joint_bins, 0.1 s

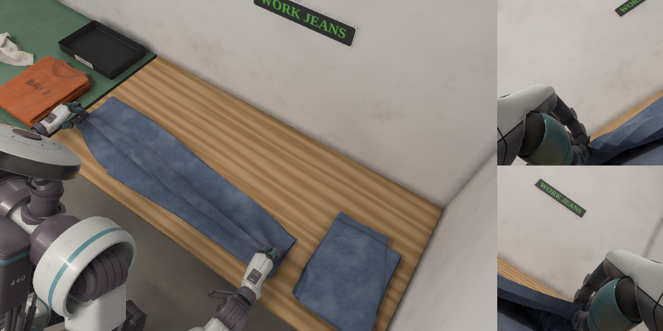R joints -9 23 37 134 62 -20 -21, 499 -473 67, 76 0 -65, 65 0 76, 0, tips 22 55 150, 31 70 154, 6 68 153. L joints 3 20 38 128 66 -30 -29, 548 503 60, 75 -1 -66, -66 0 -75, 0, tips 23 -55 150, 32 -71 155, 6 -67 153. Torso joints 387. Base. Camera -25 -688 1348, 50 31 -81, 58 -81 4

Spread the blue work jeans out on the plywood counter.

127 128 127 127 129 130 127 0 128 128 128 128 128 128 128 128 128 127 128 128 128 129 129 127 0 128 128 128 128 128 128 128 128 128 128 128 128 128
